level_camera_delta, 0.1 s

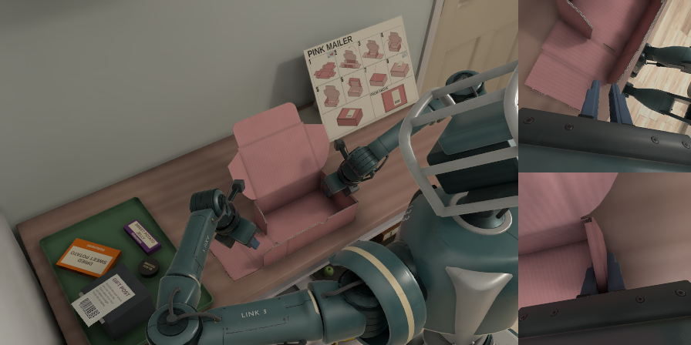R 197 996 1005, -25 88 39, 84 0 54, 9. L -24 924 765, 40 88 26, 76 -16 -63, 15. Base. Camera 1021, 0 68 74, 100 0 0

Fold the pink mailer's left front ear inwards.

R499509502502500502498 L525505462493484495485 B500500500
